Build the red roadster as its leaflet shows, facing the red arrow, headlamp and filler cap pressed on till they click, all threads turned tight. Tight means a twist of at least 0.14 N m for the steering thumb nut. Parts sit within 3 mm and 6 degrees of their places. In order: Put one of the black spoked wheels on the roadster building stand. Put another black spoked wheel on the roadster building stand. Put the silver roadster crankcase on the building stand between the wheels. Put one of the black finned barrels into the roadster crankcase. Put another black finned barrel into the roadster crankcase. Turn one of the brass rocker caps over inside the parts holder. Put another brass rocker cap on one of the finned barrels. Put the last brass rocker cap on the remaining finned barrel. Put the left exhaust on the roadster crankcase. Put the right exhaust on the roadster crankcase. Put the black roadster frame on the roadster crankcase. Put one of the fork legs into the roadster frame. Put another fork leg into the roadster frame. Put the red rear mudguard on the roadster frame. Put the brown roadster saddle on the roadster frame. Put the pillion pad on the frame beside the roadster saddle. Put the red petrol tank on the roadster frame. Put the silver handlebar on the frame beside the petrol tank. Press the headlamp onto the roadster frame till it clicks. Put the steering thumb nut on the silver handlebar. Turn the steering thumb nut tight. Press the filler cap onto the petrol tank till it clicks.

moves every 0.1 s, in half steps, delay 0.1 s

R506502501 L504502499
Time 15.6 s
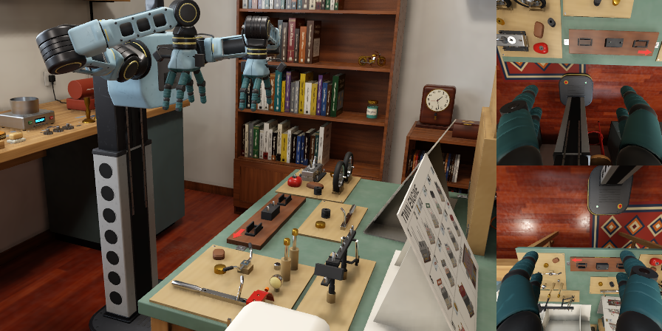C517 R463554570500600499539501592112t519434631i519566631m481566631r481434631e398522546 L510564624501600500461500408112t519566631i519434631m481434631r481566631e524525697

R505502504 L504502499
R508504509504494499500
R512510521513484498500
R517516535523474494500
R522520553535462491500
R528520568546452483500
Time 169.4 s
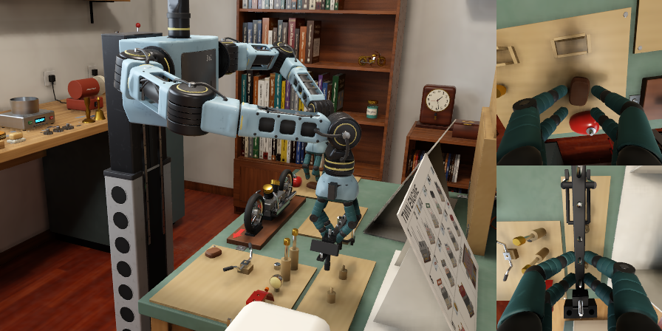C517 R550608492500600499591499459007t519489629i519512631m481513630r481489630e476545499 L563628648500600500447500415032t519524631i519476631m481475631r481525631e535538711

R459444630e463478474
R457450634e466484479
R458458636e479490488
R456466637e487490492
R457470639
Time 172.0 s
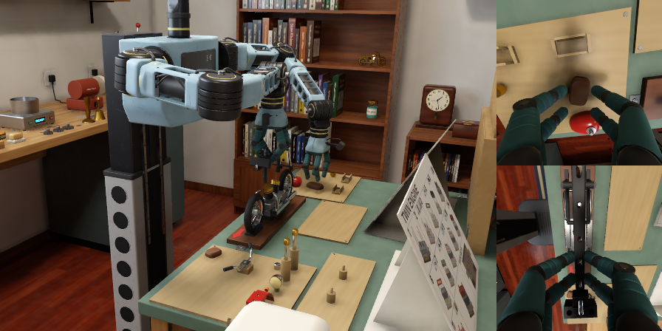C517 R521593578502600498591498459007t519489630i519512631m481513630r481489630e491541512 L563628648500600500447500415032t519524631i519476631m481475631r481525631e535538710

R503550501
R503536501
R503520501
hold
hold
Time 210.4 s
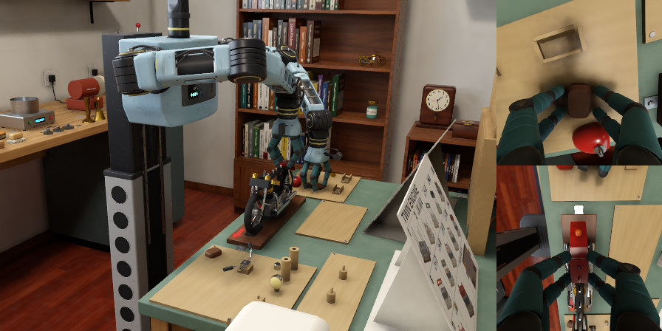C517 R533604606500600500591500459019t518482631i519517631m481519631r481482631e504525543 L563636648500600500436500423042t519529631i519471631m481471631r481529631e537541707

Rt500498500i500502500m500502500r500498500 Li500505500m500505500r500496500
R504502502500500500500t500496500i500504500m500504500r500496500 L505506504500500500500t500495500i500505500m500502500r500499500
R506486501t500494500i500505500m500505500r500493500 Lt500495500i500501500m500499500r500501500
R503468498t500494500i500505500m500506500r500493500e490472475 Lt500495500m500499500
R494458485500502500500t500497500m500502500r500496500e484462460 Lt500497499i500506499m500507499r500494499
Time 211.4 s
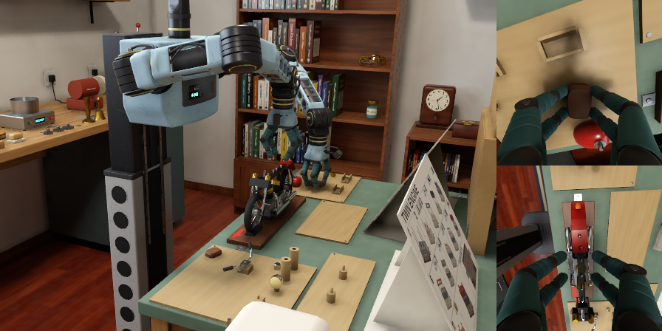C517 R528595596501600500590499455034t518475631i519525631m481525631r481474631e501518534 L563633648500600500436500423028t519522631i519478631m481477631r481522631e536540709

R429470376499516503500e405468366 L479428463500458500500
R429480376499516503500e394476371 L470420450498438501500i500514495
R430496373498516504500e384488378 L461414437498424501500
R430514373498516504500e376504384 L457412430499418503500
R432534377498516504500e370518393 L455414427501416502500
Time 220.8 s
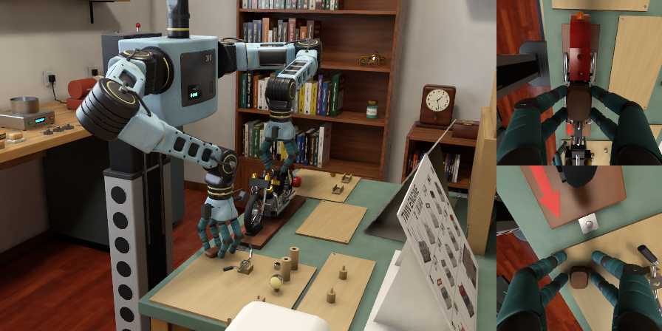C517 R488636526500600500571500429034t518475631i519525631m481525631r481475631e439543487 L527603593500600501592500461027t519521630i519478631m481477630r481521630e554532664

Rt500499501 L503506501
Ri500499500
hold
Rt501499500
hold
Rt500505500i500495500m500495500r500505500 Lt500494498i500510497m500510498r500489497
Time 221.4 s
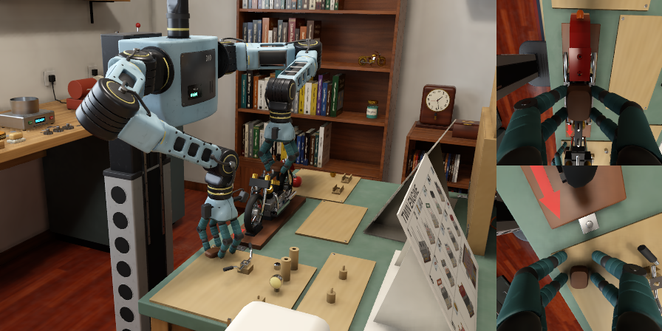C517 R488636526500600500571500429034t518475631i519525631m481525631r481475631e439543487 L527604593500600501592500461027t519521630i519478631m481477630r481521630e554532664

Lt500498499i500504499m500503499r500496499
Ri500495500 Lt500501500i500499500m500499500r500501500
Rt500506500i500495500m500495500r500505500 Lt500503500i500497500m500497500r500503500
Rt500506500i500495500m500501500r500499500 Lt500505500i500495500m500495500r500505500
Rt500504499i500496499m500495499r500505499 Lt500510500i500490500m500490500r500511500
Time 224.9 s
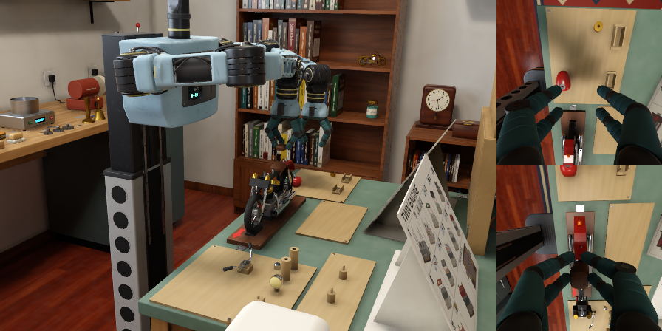C517 R532590606499600500591501459007t518487629i519510628m481520631r481480631e503528537 L560600654500600499592500461049t519533631i519467631m481468631r481533631e522536721

R518550522
R511542509
hold
hold
L504504502
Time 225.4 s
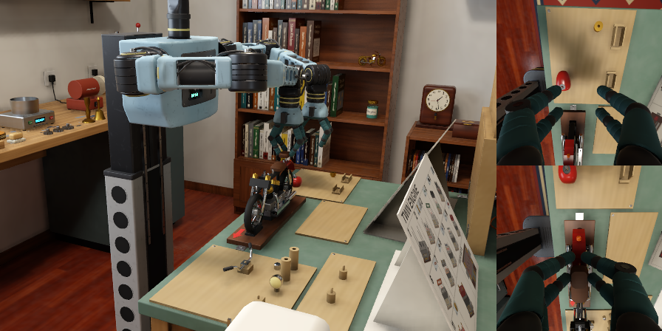C517 R534597610500600500592500460007t518487629i519510628m481520631r481480631e505532543 L560600654500600500592500461049t519533631i519467631m481468631r481533631e522536721

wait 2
R506504501
R507506503
R507510503
R507514503e497496485
R504518502
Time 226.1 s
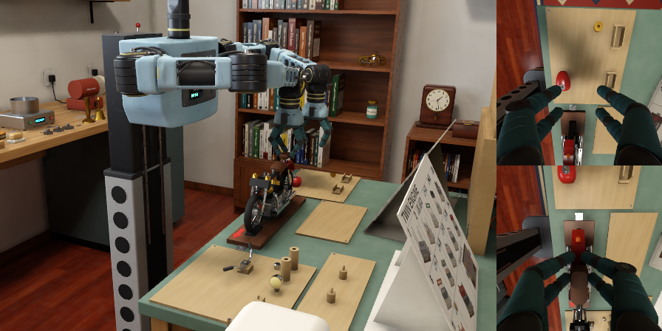C517 R535597610500600500592500460007t518487629i519510628m481520631r481480631e505532543 L560600654500600499592500461049t519533631i519467631m481468631r481533631e522536721

R504520502501500502500
R504518502
R504516502
hold
hold
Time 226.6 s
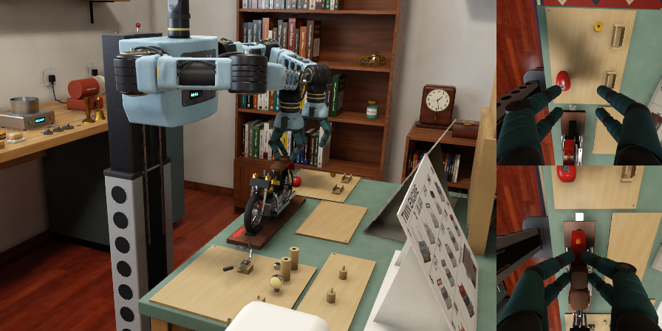C517 R535600610500600501592500460007t518487629i519510628m481520631r481480631e505533543 L560600654500600499592500461049t519533631i519467631m481468631r481533631e523535721

hold
hold
R504504499500502500500t500499500i500501501m500492498r500509498 L498504501
Rt500494501i500507502m500497499r500503499 L489510502
Rt500489502i500513503m500504500r500497500 L475530503
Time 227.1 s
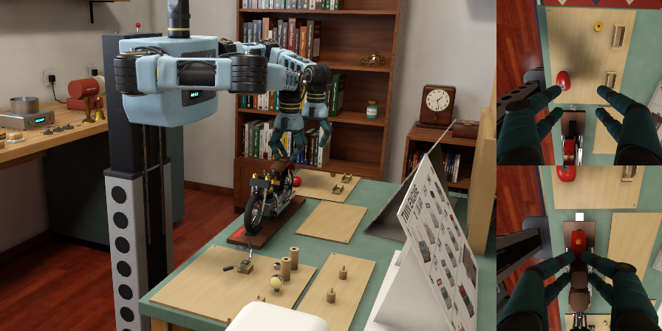C517 R535601610500600501591500459008t518486629i519511629m481520631r481479631e505533543 L560600654500600499592500461049t519533631i519467631m481468631r481533631e522535721

R504500502t500489501i500514502m500506500r500495500 L462552502
R504484502t500492501i500511501m500506500r500495500 L449576504
R502468499500498500500m500504500 L443592503
R498462482500496500500m500501500 L447594505
R492468460503492501500 L459586504
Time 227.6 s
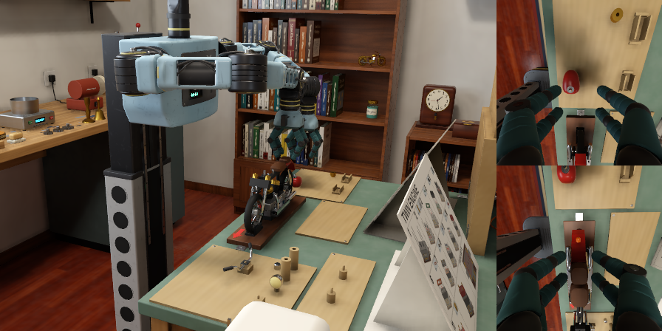C517 R535598609500600501591500459035t518474631i519525631m481526631r481474631e505532543 L551612654500600500592500461049t519533631i519467631m481467631r481533631e520537722

R482478425506488501500 L477572501
R473484394508484502500e451484369 L488558501
R468486372511482502500 L497540499
R464488362511480502500
R461492359511478502500
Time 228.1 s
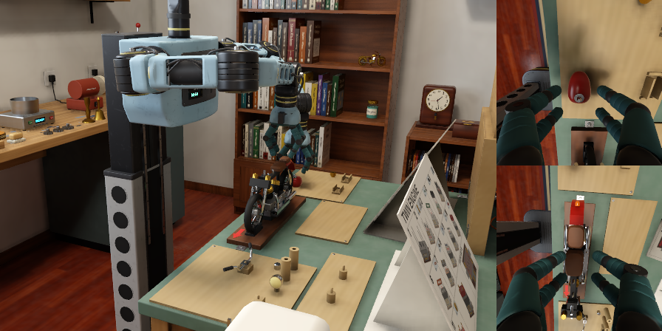C517 R530593592500600506595502468036t518474631i519526631m481526631r481474631e499529526 L547624654500600500592500461049t519533631i519467631m481467631r481533631e522538721

R458498359509478503500
R460508360511478505500
R460516360511478505500e368518389
R460530360511478505500e364520404
R461540362511478505500e363522422
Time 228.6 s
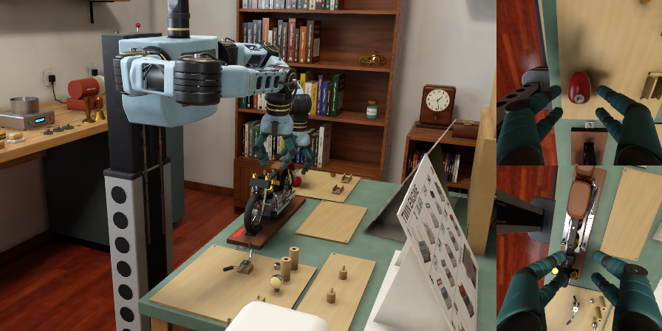C517 R522593564498599514598504482036t518474631i519526631m481526631r481474631e480531501 L547624654500600499592500461049t519533631i519467631m481467631r481533631e522538721

R462552364511478505500e368522435
R464562367512478506500
R464568370512478506500
R465570371511478505500
R464570374509480506500
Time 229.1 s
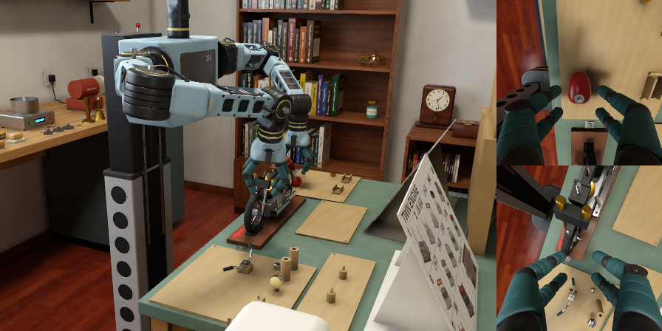C517 R514603538493597522600508498036t518474631i519526631m481526631r481474631e458536490 L547624654500600499592500461049t519533631i519467631m481467631r481533631e522539721

R467570382508480504500
R473568404507484503500
R480568429504488502500
R489566456
R496560476
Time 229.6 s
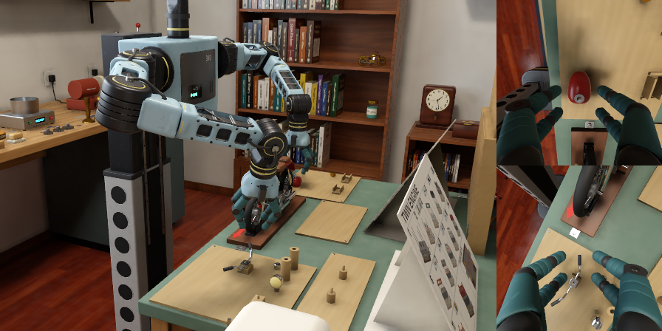C517 R508616518488596527599510510036t518474631i519526631m481526631r481474631e446540487 L547624654500600499592500461049t519533631i519467631m481467631r481533631e522539721

R502544492
hold
R501510502500500500500
hold
hold
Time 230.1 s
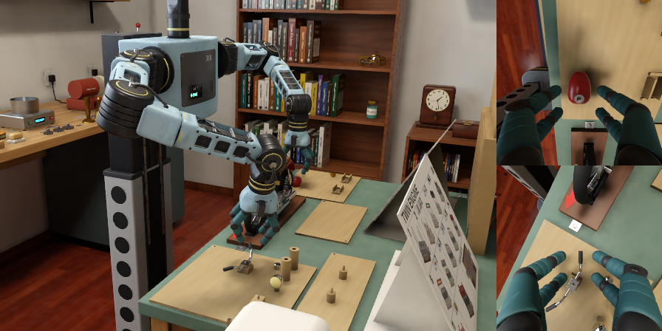C517 R507622516487596526599510511036t518474631i519526631m481526631r481474631e447543487 L547624654500600499592500461049t519533631i519467631m481467631r481533631e522539721

R504502502
L504506502
L504522502
L504538502
L504552502
L504556502
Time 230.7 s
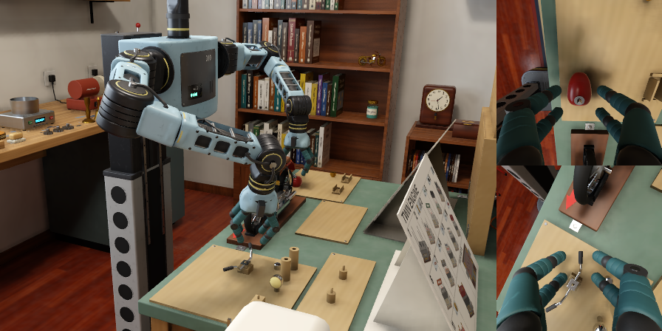C517 R507622516487596526599510511036t518474631i519526631m481526631r481474631e447543487 L547626654500600500592500461049t519533631i519467631m481467631r481533631e523539720

L504550502
L503540501500500500500
L501528502
hold
hold
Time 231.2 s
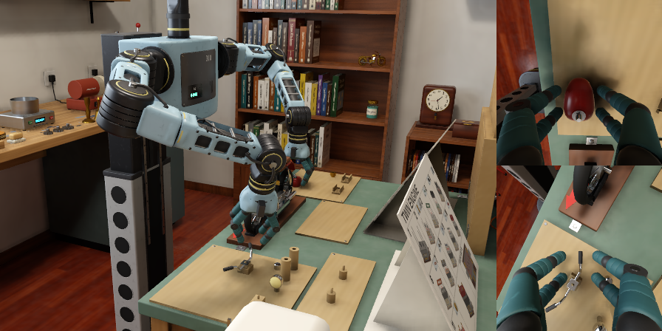C517 R507622516487596526599510511036t518474631i519526631m481526631r481474631e447543487 L547635654500600500592500461049t519533631i519467631m481467631r481533631e527541717

hold
hold
Lt500489500i500512500m500512500r500488500
hold
Lt500498500i500501500m500501500r500498500
Lt500497498i500505498m500506498r500494498
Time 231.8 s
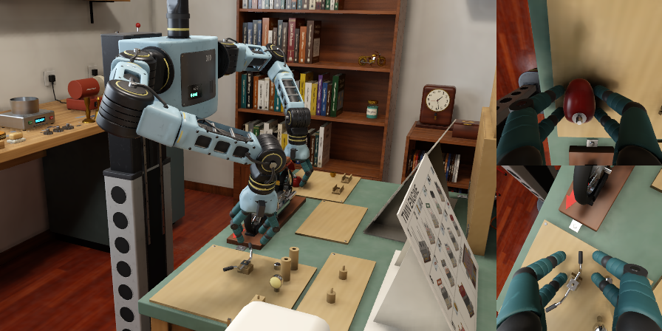C517 R507622516487596526599510511036t518474631i519526631m481526631r481474631e447543487 L547636654500600500592500461040t519528631i519472631m481472631r481529631e527541717

Lt500492497i500513496m500515496r500486496
Lt500487496i500520494m500521494r500480494
L503492501r500482495
L503474501t500489497i500518495m500518495
L501454494
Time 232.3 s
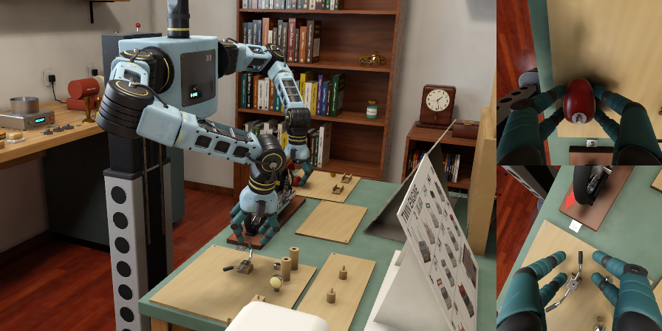C517 R507622516487596526599510511036t518474631i519526631m481526631r481474631e447543487 L547635654500600500592500461035t519526630i519474630m481474631r481526630e527541717

L499440488
L493424473
L488410455
L482398439
L479392427e552476462
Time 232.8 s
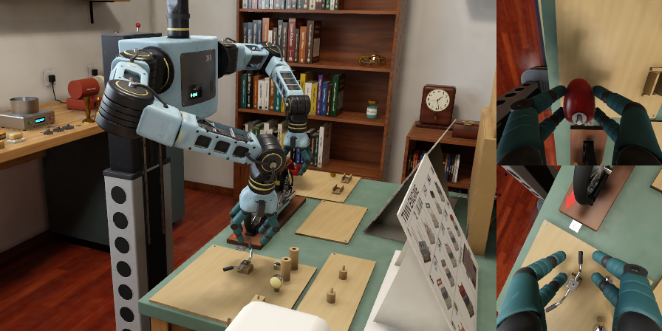C517 R507622516487596526599510511036t518474631i519526631m481526631r481474631e447543487 L545623651500600500592500461035t519526630i519474630m481474631r481526630e524539719

L474392421e567470446
L473396412e578464427
Re489496498 L467408403501502502500e591462406
L465420393e598458381
L461438384e599456361
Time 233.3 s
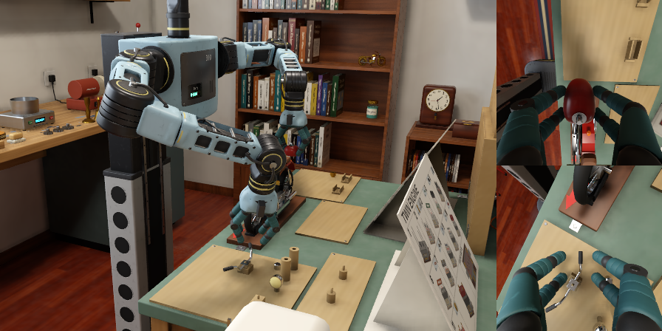C517 R507622516487596526599510511036t518474631i519526631m481526631r481474631e447543487 L540602634501600500592499461035t519526630i519474630m481474631r481526630e534534712

L460454375e593458346
L455470368e582466330
L455480364e567472318
L452488363e550480315
L454492362e532486313
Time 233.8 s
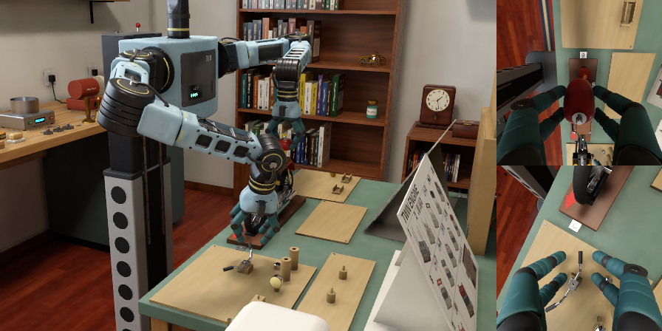C517 R507622516487596526599510510036t518474631i519526631m481526631r481474631e447542487 L532592610500600501592500460035t519526630i519474630m481474631r481526630e550527687

L454496366497502502500e515490324
L456498373
L461506391
L471518416
L481532445
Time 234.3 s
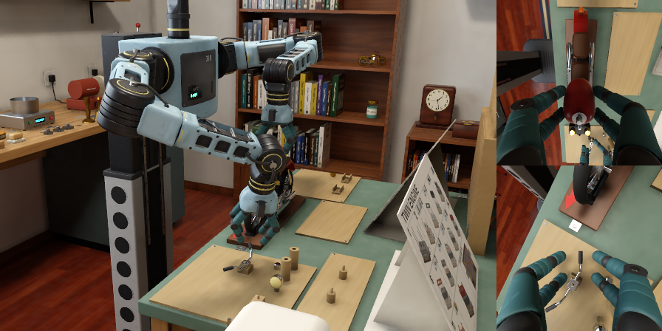C517 R507622516487596526599510510036t518474631i519526631m481526631r481474631e447542487 L523590585500600501592501460035t519526630i519474630m481474631r481526630e553526657

L490544471
L496544488
hold
hold
hold
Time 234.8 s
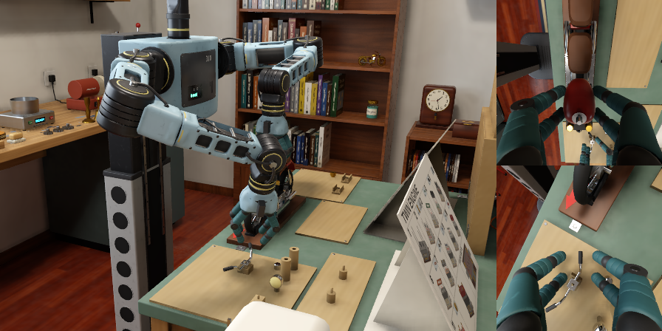C517 R507622516487596526599510511036t518474631i519526631m481526631r481474631e447542487 L520597577499600500592501460035t519526630i519474630m481474631r481526630e553529649

L503504501
hold
hold
L503504501502500499500
L503506501
L503508501
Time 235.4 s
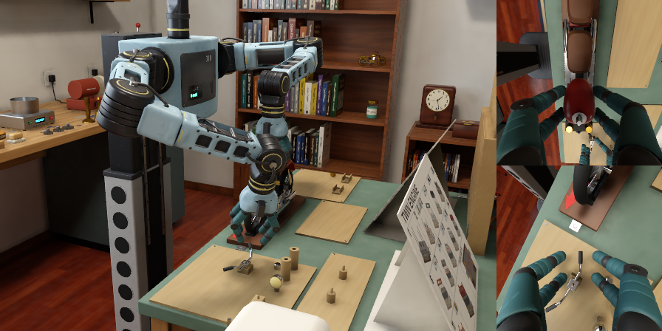C517 R507622516487596526599510510036t518474631i519526631m481526631r481474631e447542487 L520598577500600500592500460035t519526630i519474630m481474631r481526630e553529649

L503512501501500497500
L504512502
L504512502
L504512502500500500500
L504512502
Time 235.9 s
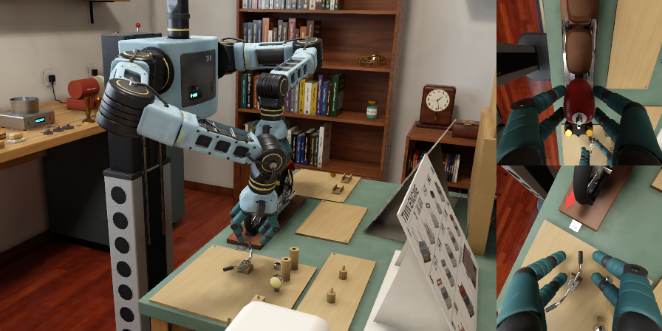C517 R507622516487596526599510510036t518474631i519526631m481526631r481474631e447542487 L520599577501600501592499460035t519526630i519474630m481474631r481526630e552529648

hold
hold
hold
hold
L503508501
L504514502
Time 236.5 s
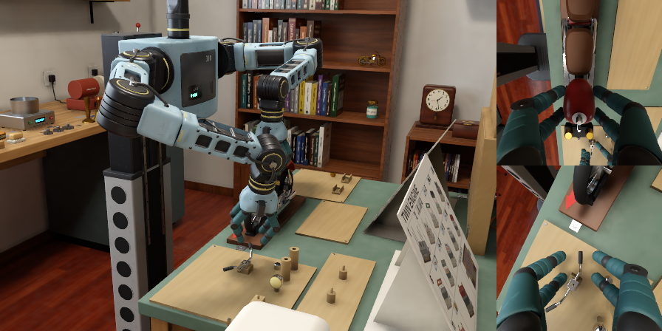C517 R507622516487596526599510511036t518474631i519526631m481526631r481474631e447542487 L521600577501600501592500460035t519526630i519474630m481474631r481526630e552530648

L504516502
L504516502
hold
hold
hold
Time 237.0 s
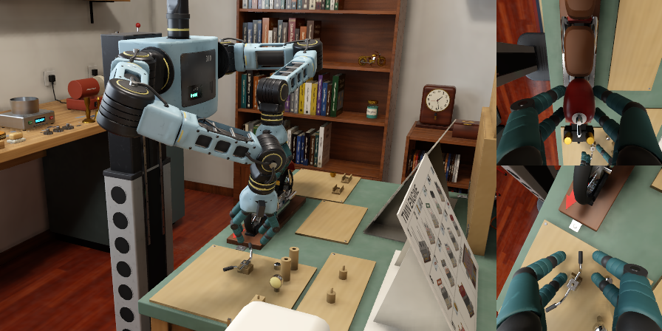C517 R507622516487596526599510510036t518474631i519526631m481526631r481474631e447542487 L521602577501600501592500460035t519526630i519474630m481474631r481526630e552531647

L504506502500502500500t500492499i500513497m500514496r500487497
Lt500497500i500505499m500505499r500495499
Lt500501500i500499500m500499500r500501500
L503502501t500503500i500497500m500497500r500503500
L503486501t500505500i500495500m500495500r500505500
L504468502500498500500t500507500i500493500m500493500r500507500
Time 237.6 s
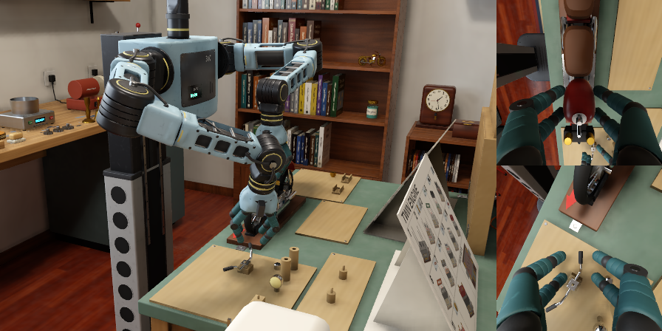C517 R507622516487596526599510510036t518474631i519526631m481526631r481474631e447542487 L521603577501600501591500459039t519527631i519472631m481472631r481528631e552531647

L505452507r500505500
L508448512t500503500i500497500
L520460532
L534476557
L550488587499500503500
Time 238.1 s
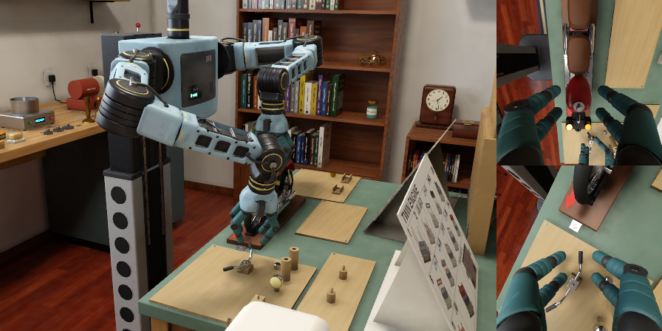C517 R507622516487596526599510511036t518474631i519526631m481526631r481474631e447542487 L521595578501600501592499460051t519534631i519466631m481466631r481533631e553527650

L563494609
L571498624
L574504629500500500500e487496623
L574510631
L574514631
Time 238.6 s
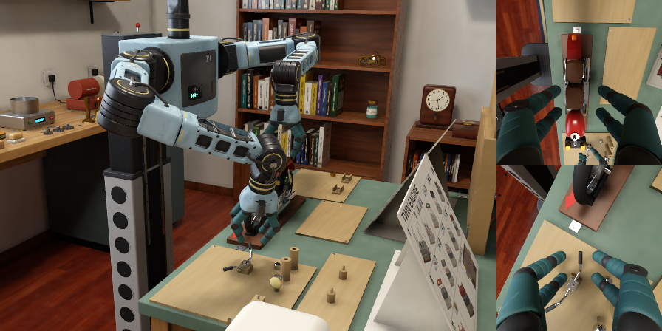C517 R508622516487596526599510511036t518474631i519526631m481526631r481474631e447542487 L531592595500600500592500460051t519534631i519466631m481466631r481534631e553527674

L572520630
L573522627
L566524613501500502500
L553526595
L537530564
